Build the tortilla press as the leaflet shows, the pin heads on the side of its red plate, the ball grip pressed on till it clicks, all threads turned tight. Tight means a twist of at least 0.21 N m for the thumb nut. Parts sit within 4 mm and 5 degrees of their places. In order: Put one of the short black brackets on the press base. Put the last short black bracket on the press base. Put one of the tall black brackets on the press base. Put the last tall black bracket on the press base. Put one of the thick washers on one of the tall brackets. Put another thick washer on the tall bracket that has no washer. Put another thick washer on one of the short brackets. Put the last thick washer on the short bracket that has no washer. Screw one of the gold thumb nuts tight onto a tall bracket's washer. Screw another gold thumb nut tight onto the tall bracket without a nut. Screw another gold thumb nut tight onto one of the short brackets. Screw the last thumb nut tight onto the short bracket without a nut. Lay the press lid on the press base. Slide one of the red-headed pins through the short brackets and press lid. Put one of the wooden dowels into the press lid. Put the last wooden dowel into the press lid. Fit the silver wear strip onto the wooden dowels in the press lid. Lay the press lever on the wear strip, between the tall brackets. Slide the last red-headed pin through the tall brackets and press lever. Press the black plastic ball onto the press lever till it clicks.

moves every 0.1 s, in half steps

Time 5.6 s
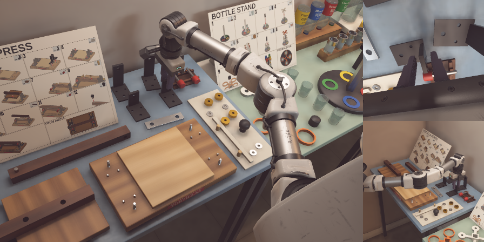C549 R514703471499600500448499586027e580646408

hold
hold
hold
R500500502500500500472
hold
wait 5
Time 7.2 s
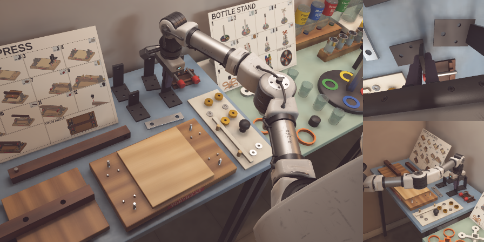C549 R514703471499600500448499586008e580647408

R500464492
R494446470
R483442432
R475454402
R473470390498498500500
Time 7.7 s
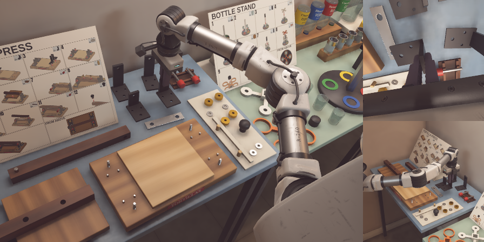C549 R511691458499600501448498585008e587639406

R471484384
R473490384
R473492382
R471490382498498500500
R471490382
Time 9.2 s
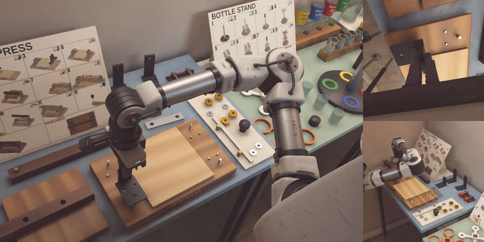C549 R490687367499600500445499583008e574626403

R496508488
hold
R500498500
hold
R502502502
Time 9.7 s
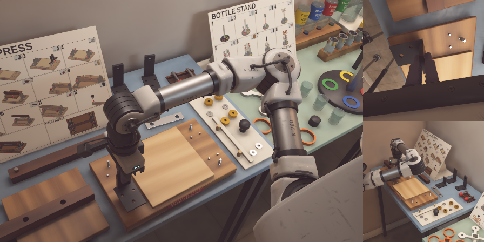C549 R490687366499600500445499583008e573626404

R504510504
R504514504502500500500
R502512502
R500512500
R500514500
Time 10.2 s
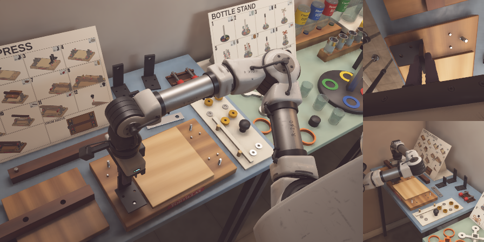C549 R490691367499600501445499583008e573627404

R502516500
R500516500
R500514500
R500512500
R500510500
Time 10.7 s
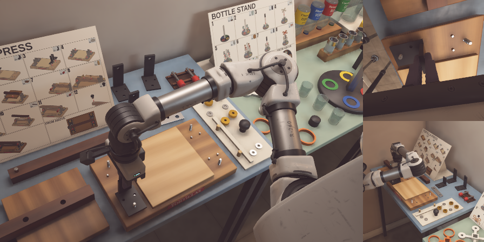C549 R491695367499600501445499583008e573629404

R500510498
R500508498
R500504500
hold
R500502500500500500500
hold
R500502500500500500540
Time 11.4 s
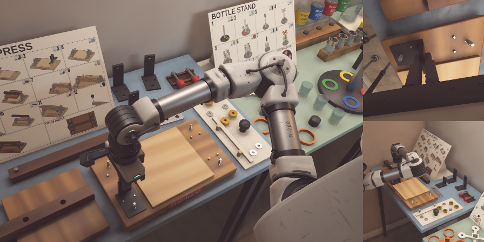C549 R490696366499600501445499583008e573630405

R500502500500500500540
R500502500500500500540
R500502500500500500534
hold
hold
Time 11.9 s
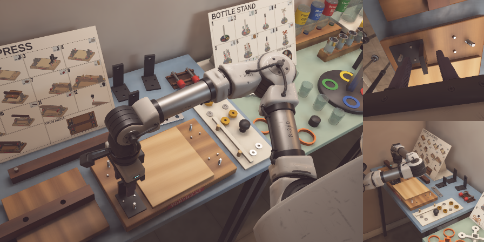C549 R491697366499600501445499583048e572630405

R500484502
R500456502
R500448528500486500500
R497462576500462500500
R497482612500444500500
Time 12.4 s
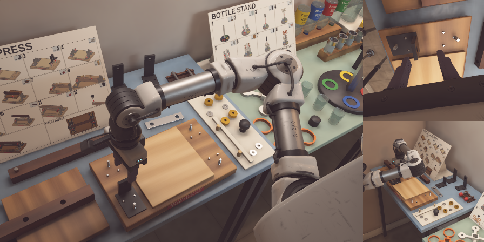C549 R490688374499600501434499575050e576628404

R496498624500436500500
R496506624500436500500
R498510626500436500500
R496510628502434500500
R496510628502434500500
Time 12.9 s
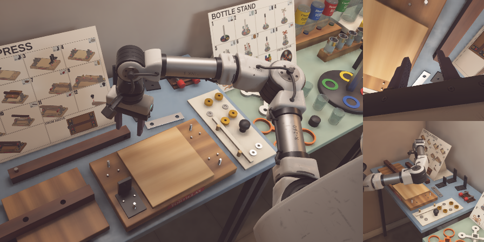C549 R490688405499600500405499530050e580637406

R496510626502434500500
R496510626502436500500
R494512626502436500500
R494514622502436500500
R497516602502448500500
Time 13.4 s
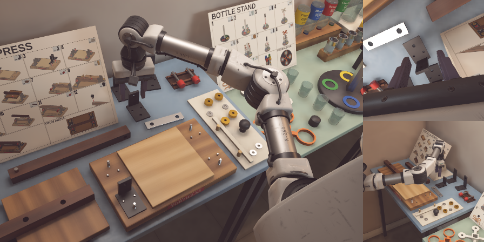C549 R489691443499600499407499464050e572642407

R497522570502464500500
R498518538504478500500
R498508514
hold
R498500500
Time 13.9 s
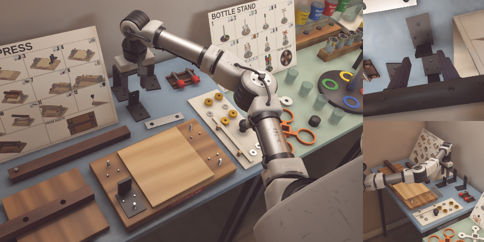C549 R488694453499600500415499448050e567644407

hold
R498506500
R498518498
R500530498
R500536500
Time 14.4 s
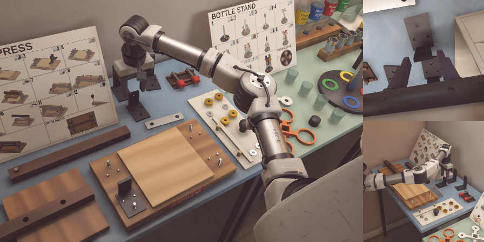C549 R488699453499600501415500448050e567646407

R500532500
R500522500500498502500
R500514500
hold
hold
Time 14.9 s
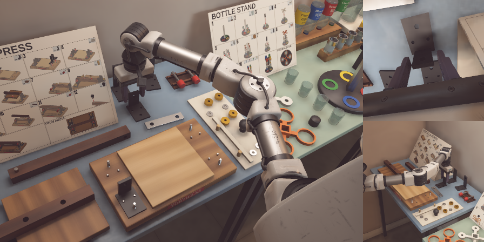C549 R488703453498600501415499447050e568649407

hold
R500500500500500500460
R500500500500500500460
R500500500500500500460
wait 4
R500500500500500500460
R500500500500500500490
R500500500500500500490
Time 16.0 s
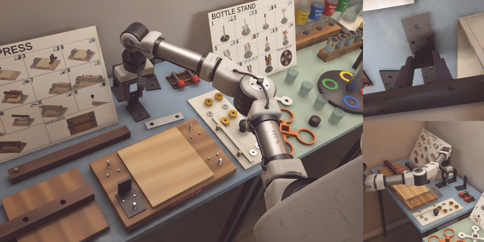C549 R488703453498600501415499447035e568649407

R500486498500504500490
R500464492500510500500
R500452478498528500500
R499456458498556500500
R497466444500572500500
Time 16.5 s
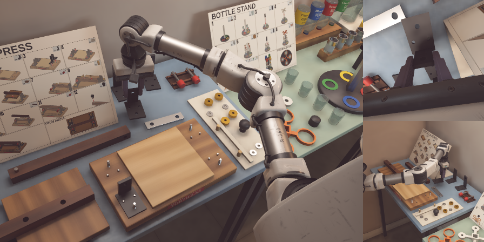C549 R488694446498600501403499475035e570644407

R497476436500576500500
R497484434498578500500
R497488432498578500500
R497490432498578500500
R497490432500578500500
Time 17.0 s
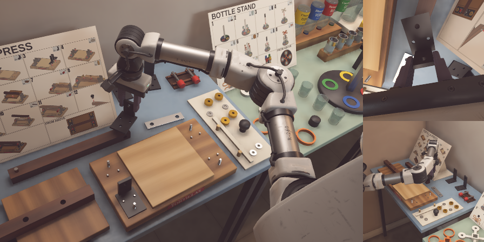C549 R487690428499600501412499547035e575640407

R497492432500578500500
R497492432498578500500
R497492434498578500500
R497492434498578500500
R497492432500578500500
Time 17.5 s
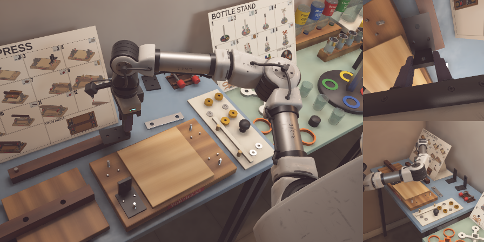C549 R486688409499600501466499594035e577634406

R497492432500578500500
R497492432498578500500
R497492432498578502500
R497492434500578500500
R497492432500578500500
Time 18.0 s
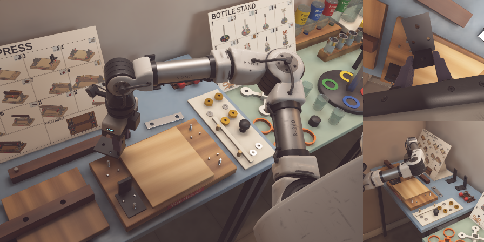C549 R485686390499600501538499592035e576626404

R497494432498578500500e486494498
R497496434498576500500e484508502
R497504446498564500500e484498498
R497510460500544500500e486492496
R498510476500526500500
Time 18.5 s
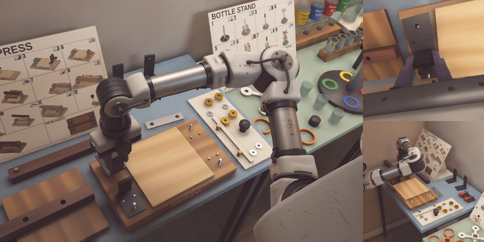C549 R484688376499600500582500558035e572624403

hold
hold
hold
R500504500
R500510500500502500500
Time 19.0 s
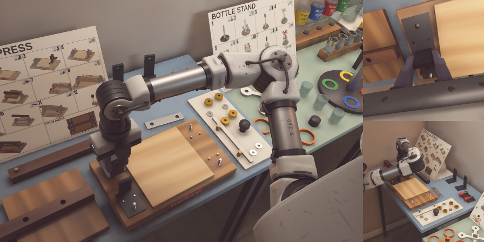C549 R485689375499600500583501555035e571624403

R500512500
R500510500
R500514500
R500518500
R500516500
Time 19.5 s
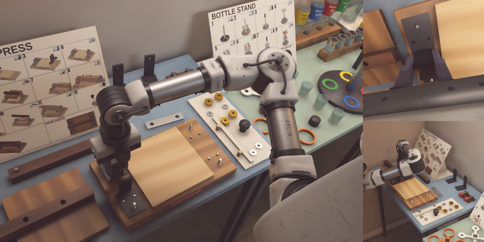C549 R484693375499600500584501555035e571626403

R500514500
R500514500
R500512500
R500510500
R500508500
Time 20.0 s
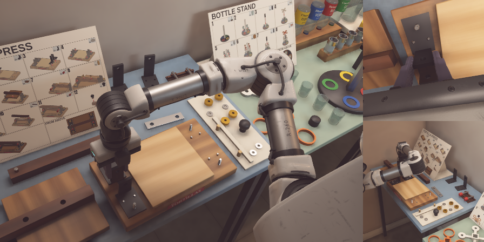C549 R484696375500600500584501555035e570627404

R500504500
R500502500
hold
hold
R500504500500500500515
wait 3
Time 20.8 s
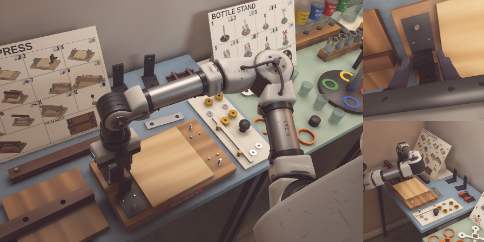C549 R484697375500600500584500555050e570628404

hold
R500498500
R500484500
R500458500
R504442518500486500500
R507442550498462498500
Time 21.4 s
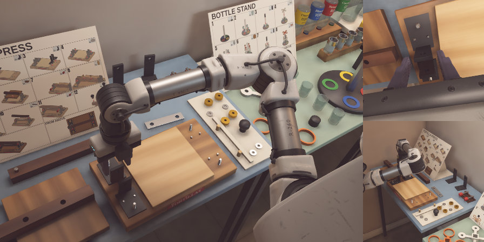C549 R485689377499600500581500558050e572625403

R511456578496442496500
R513478592496430496500
R515494598498426494500
R515498602498424494500
R515500602498424494500
